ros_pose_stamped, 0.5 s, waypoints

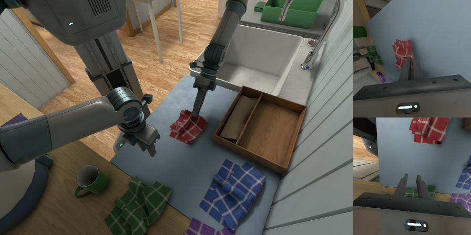R 477 -59 93, -1 0 -100, 92 38 -1, 31. L 411 202 33, 24 -57 -79, -30 73 -62, 9. Base. Camera 802 -78 669, -54 25 -81, 55 83 -11
right_pose: {position: {x: 0.4770, y: -0.0592, z: 0.0929}, orientation: {x: -0.555, y: -0.832, z: 0.002, w: 0.003}}
right_gripper: {position: 0.0307}
left_pose: {position: {x: 0.4115, y: 0.2019, z: 0.0329}, orientation: {x: -0.187, y: 0.927, z: -0.320, w: 0.064}}
left_gripper: {position: 0.0090}
base: {forward: 0.0000, left: 0.0000, turn_left: 0.000}

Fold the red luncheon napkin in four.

right_pose: {position: {x: 0.4575, y: 0.0018, z: 0.0929}, orientation: {x: -0.555, y: -0.832, z: -0.002, w: 0.001}}
right_gripper: {position: 0.0417}
left_pose: {position: {x: 0.4120, y: 0.2014, z: 0.0332}, orientation: {x: -0.186, y: 0.927, z: -0.320, w: 0.064}}
left_gripper: {position: 0.0052}
base: {forward: 0.0000, left: 0.0000, turn_left: -0.001}
